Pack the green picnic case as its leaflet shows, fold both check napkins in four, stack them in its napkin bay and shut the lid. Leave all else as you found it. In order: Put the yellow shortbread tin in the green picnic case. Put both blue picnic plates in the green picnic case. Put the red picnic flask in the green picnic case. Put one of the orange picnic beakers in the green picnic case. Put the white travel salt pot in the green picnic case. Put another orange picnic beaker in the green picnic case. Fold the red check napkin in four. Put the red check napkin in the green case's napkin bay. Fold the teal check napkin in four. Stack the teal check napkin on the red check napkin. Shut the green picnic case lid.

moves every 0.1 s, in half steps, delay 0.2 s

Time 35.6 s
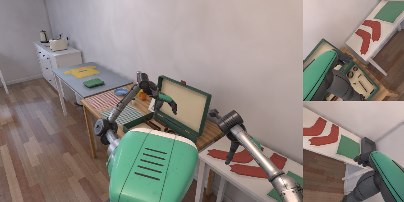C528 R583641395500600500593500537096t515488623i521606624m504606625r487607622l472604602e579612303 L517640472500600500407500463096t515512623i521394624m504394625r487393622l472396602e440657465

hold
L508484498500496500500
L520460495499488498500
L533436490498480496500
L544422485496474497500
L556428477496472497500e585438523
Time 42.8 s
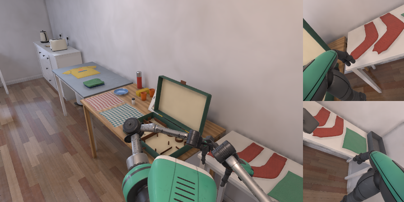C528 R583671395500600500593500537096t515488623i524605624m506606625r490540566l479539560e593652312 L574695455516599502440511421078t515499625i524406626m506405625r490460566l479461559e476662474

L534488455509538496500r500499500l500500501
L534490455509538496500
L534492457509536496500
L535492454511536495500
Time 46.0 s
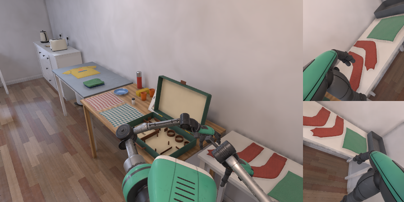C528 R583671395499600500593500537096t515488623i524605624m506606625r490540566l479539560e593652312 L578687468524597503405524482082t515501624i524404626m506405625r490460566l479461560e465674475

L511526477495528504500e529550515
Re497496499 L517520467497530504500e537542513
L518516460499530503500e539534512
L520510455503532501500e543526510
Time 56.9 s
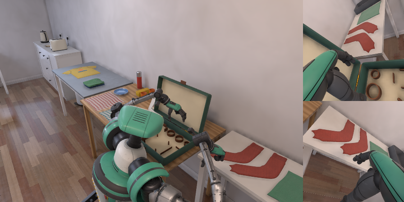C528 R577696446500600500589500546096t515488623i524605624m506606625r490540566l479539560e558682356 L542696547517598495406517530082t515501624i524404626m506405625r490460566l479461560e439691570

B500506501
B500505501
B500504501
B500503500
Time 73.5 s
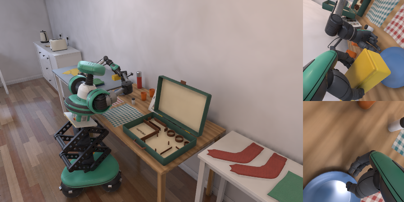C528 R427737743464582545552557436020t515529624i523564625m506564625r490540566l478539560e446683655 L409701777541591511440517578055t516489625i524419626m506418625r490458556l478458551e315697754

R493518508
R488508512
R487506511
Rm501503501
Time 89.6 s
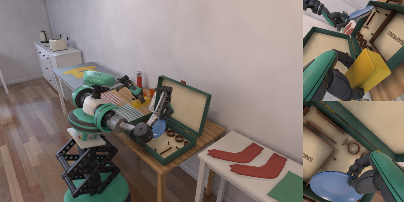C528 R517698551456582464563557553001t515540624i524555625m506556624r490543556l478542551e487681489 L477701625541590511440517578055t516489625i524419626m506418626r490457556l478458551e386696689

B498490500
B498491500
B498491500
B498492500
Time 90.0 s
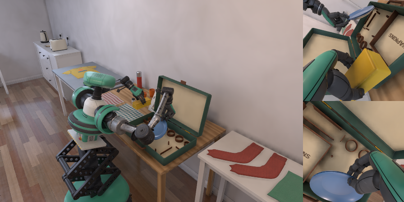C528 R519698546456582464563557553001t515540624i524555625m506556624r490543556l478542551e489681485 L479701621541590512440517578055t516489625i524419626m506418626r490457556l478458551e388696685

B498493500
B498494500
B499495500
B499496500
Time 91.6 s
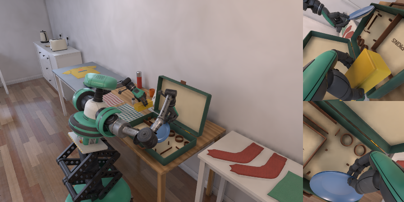C528 R523698538456582464563557553001t515540624i524555625m506556624r490543556l478542551e494681476 L483701613541590511440517578055t516489625i524419626m506418626r490457556l478458551e392696676

B497490500
B497490500
B497489500
B498490500
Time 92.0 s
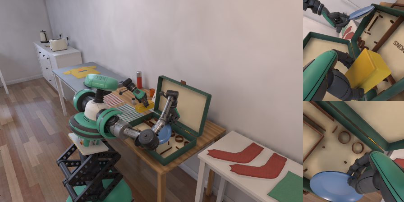C528 R525698534456582464563557553001t515540624i524555625m506556624r490543556l478542551e495681472 L485701609541591511440517578055t516489625i524419626m506418626r490457556l478458551e394696672

B498491500
Lt499476496 B498492500
B498493500
B499495500
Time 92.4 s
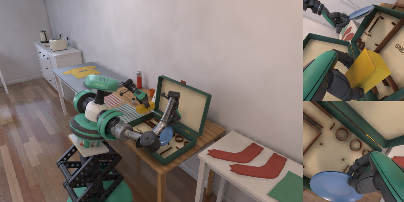C528 R527698530456582464563557553001t515540624i524555625m506556624r490543556l478542551e497681469 L487701605541590511440517578055t516489625i524419626m506418626r490457556l478458551e396696669

B499496500
Rt504526487 B499497500
hold
B500499500
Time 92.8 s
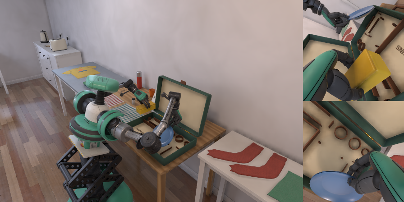C528 R528698528456582464563557553001t515540624i524555625m506556624r490543556l478542551e498681466 L488701603541590511440517578055t514489624i524419626m506418626r490457556l478458551e397696666

Ri497490496 B500498500
B499497500
B499496500
Lt502475496 B499494500
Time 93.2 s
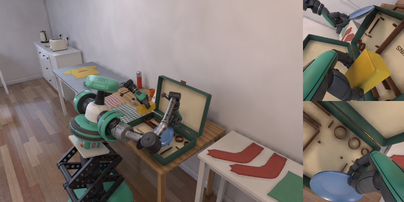C528 R528697528456582464563557553001t515540624i524555625m506556624r490543556l478542551e499681466 L488701603541590511440517578055t514489624i524419626m506418626r490457556l478458551e397696666

B499493500
B498492500
B498491500
Rt503526488 B497490500
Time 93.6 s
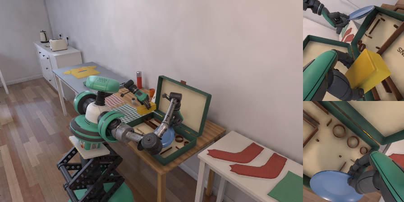C528 R530698525456582464563557553001t515540623i523555625m506556624r490543556l478542551e500681464 L489701600541590511440517578055t515489624i524419626m506418626r490457556l478458551e398696664

B497490500
B497490500
Rt503526487 B498490500
B498490500
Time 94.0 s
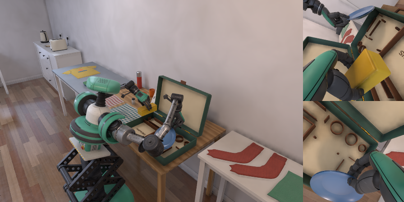C528 R531698521456582464563557553001t515540624i523555625m506556624r490543556l478542551e501681460 L491701596541590511440517578055t515489625i524419626m506418626r490457556l478458551e400696660

B498490500
B498490500
B498491500
B498492500
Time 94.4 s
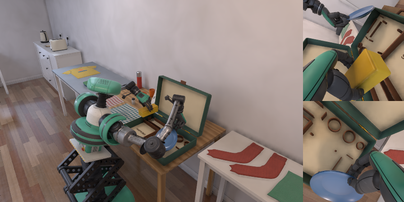C528 R533698518456582464563557553001t515540624i523555625m506556624r490543556l478542551e503681456 L493701593541590511440517578055t515489625i524419626m506418626r490457556l478458551e402696656

B498493500
B498495500
B499496500
hold
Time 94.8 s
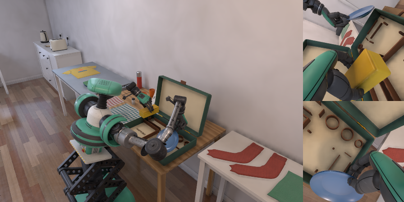C528 R535698515456582464563557553001t515540624i523555625m506556624r490543556l478542551e505681453 L494701590541590511440517578055t515489625i524419626m506418626r490457556l478458551e404696653

hold
B500499500
B499498500
B499497500
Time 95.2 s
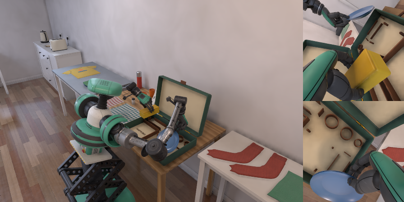C528 R535698514456582464563557553001t515540624i523555625m506556624r490543556l478542551e505681452 L495701589541590511440517578055t515489625i524419626m506418626r490457556l478458551e404696652

B499495500
B499494500
B498493500
B498492500
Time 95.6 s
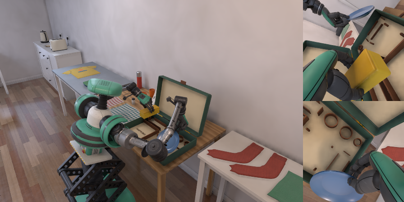C528 R536697513456582464563557553001t515540624i523555625m506556624r490543556l478542551e506681451 L495701587541590511440517578055t515489625i524419626m506418626r490457556l478458551e405696651

Rt502526487 B498491500
B498490500
Ri498490496 B497490500
B497490500
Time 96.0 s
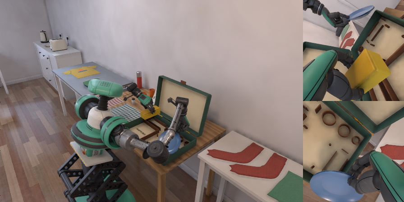C528 R537697509456582464563557553001t515540624i523555625m506556624r490543556l478542551e507681448 L497701584541590511440517578055t515489625i524419626m506418626r490457556l478458551e406696648

B497490500
B498489500
Ri499490496 B498490500
B498491500
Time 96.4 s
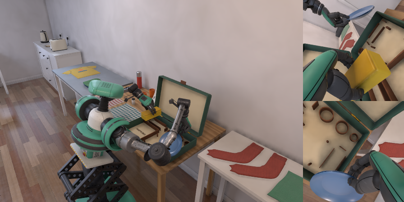C528 R539697506456582464563557553001t515540623i523555625m506556624r490543556l478542551e509681444 L498701581541590511440517578055t515489625i524419626m506418626r490457556l478458551e408696644

B498492500
B498492500
B498494500
B499495500
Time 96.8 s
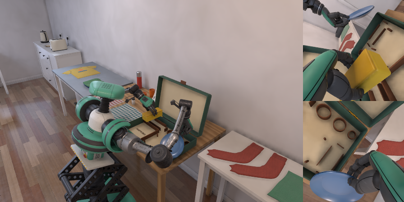C528 R541698502456582464563557553001t515540623i524555625m506556624r490543556l478542551e511681440 L501701577541590511440517578055t515489625i524419626m506418626r490457556l478458551e410696640

B499496500
hold
Rt503525487
B500498499
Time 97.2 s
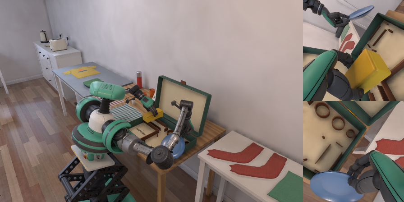C528 R542698500456582464563557553001t515540623i524555625m506556624r490543556l478542551e512681438 L501701575541590511440517578055t515489625i524419626m506418626r490457556l478458551e411696638

B499495500
B498492500
Lt503475496i500511499m499512498 B497490500
Rt503526488 B497487500
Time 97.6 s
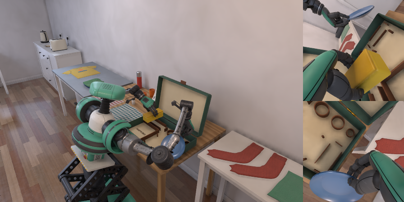C528 R542697499456582464563557553001t515540623i524555625m506556624r490543556l478542551e513681437 L502701574541590511440518578055t515489625i524419626m506418626r490457556l478458551e411696637

B497486500
B497485500
B496484500
B496483500
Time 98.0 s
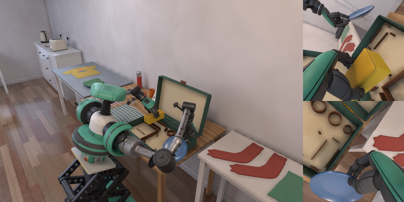C528 R545698494456582464563557553001t515540623i524555625m506556624r490543556l478542551e515681432 L505701569541590511440517578055t517489625i524419626m506418626r490457556l478458551e414696632

Lt500475496 B496484500
B497486500
B497488500
Rt504526487 B497490500
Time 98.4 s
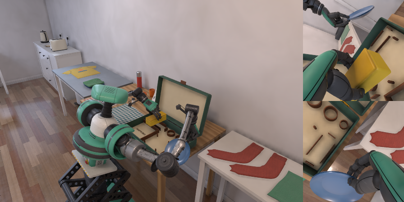C528 R548698487456582464563557553001t515540623i524555625m506556624r490543556l478542551e518681426 L508701562541590512440517578055t517489625i524419626m506418626r490457556l478458551e417696626

B498493500
B499496500
hold
hold
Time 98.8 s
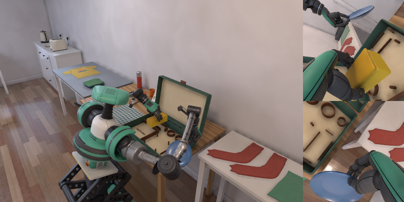C528 R549698484456582464563557553001t515540623i524555625m506556624r490543556l478542551e520681422 L509701559541590512440517578055t516489625i524419626m506418626r490457556l478458551e418696622

hold
Lt499475496
hold
hold
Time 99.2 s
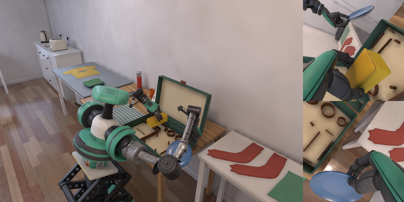C528 R549698484456582464563557553001t515540623i524555625m506556624r490543556l478542551e520681422 L509701559541590511440517578055t516489625i524419626m506418626r490457556l478458551e419696622

hold
L509506473498500496500
L520514446495500494500
L530522421491500491500
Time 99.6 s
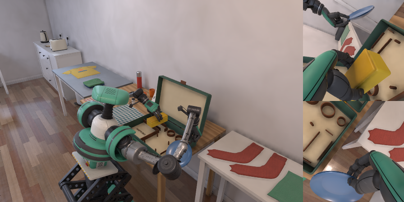C528 R549698484456582464563557553001t515540623i524555625m506556624r490543556l478542551e520681422 L509701559541590511440517578055t515489625i524419626m506418626r490457556l478458551e419696622

L536528409489498487500
L539530401490498485500
L539530401490498485500
L537532402489500487500
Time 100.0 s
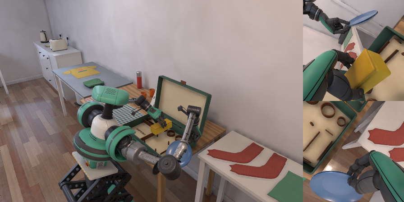C528 R550698484456582464563557553001t515540623i524555625m506556624r490543556l478542551e520681422 L517706542547588507441526576055t515489624i524419626m506418626r490457556l478458551e428700617

L536534405489500487500
L533532417489498487500
L526528434492498488500
L513514463
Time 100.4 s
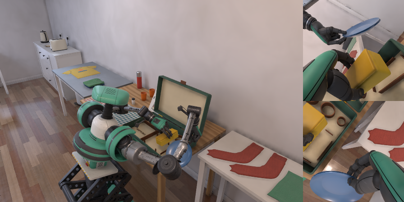C528 R550698484456582464563557553001t515540623i524555625m506556624r490543556l478542551e520681422 L525714521555584501443536574055t515489624i524419626m506418626r490457556l478458551e440707607

L503504488
R498498501
hold
Lt502475496
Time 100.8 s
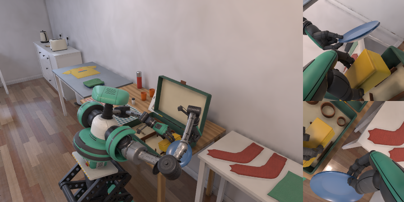C528 R549698484456582464563557553001t515540623i524555625m506556624r490543556l478542551e520681422 L528717515558582500444540573055t515489624i524419626m506418626r490457556l478458551e444712601

L500502500
L500520500
L501538502500498500500e492514502
L501548502501498502500
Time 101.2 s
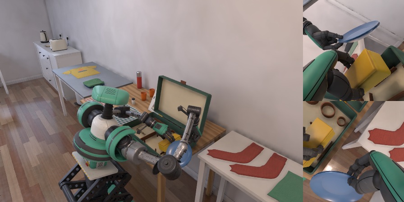C528 R549698484456582464563557553001t515540623i524555625m506556624r490543556l478542551e520681422 L528717515558581500444540573055t515489625i524419626m506418626r490457556l478458551e444712601

L503548501501498502500
L502542499
L500532500
L496522502502500504500
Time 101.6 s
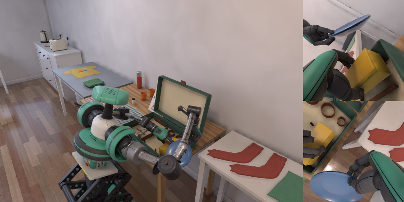C528 R549698484456582464563557553001t515540623i524555625m506556624r490543556l478542551e520681422 L529726515557582501443539572055t516489625i524419626m506418626r490457556l478458551e442716600

L494516501503500510500
L499514498506498517500
L507514496510498520500
L507512496508500516500i498512498m500512498
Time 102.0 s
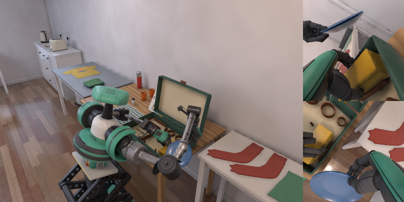C528 R549698484456582464563557553001t515540623i524555625m506556624r490543556l478542551e520681422 L528732515554584502441536572055t515489625i524419626m506418626r490457556l478458551e441718600

hold
hold
hold
L497504499500502500500
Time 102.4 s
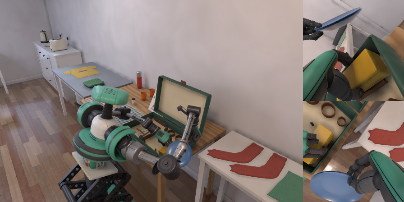C528 R549698484456582464563557553001t515540623i524555625m506556624r490543556l478542551e520681422 L528733515546589505438528573055t514488624i523419625m505418626r490457556l478458551e445714598

L494500496500504500500
L496502497498504505500
L501506497498502510500
L504506500498500510500
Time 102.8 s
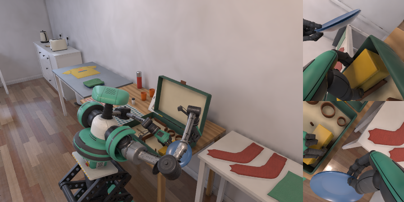C528 R549698484456582464563557553001t515540623i524555625m506556624r490543556l478542551e520682422 L528733514546589504439528574055t515488624i523419625m505418626r490457556l478458551e445714599

L503506501498500510500
L503504501
hold
hold
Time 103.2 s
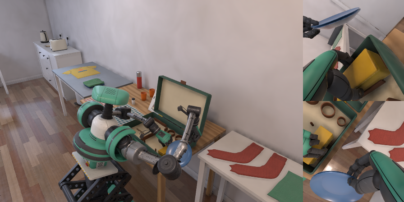C528 R549698484456582464563557553001t515540623i524555625m506556624r490543556l478542551e520681422 L528735514540592503438525574055t514488624i524419625m505418626r490457556l478458551e446714598

Lt502482497i499509499m500509498
Lt501494500i500503500m500503500
Lt500501500i500499500m500499500
Lt500501500i500499500m500499500
Lt500502500i500498500m500498500
Lt500502500i500498500m500498500
